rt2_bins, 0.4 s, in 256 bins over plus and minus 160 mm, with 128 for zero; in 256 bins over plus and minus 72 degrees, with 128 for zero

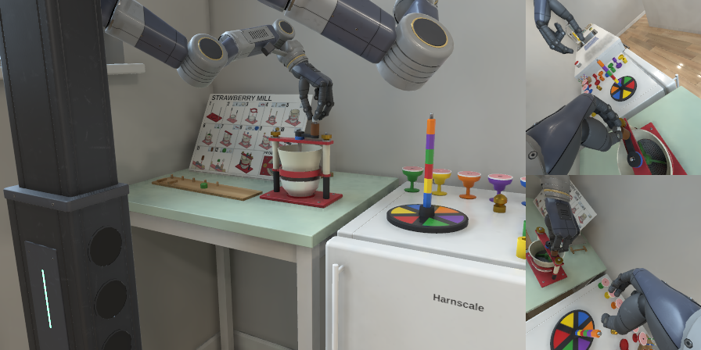R 546 -341 1204, 0 0 -100, 91 42 0, 40, tips 15 19 124, 24 75 125, 7 74 125, -10 40 66, -21 39 59. L 564 -99 1084, -2 -1 -100, 2 100 -1, 7, tips 15 -34 125, 23 -53 125, 6 -58 125, -10 -43 58, -21 -41 53. Base. Camera -564 -655 1218, 82 53 -23, 53 -85 -3

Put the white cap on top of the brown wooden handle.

0 128 128 128 128 128 128 147 128 128 128 128 128 128 128 128 128 128 128 128 128 128 128 128 128 126 128 128 128 255 128 131 129 128 128 128 128 126 129 128 128 128 128 128 128 128 128 128
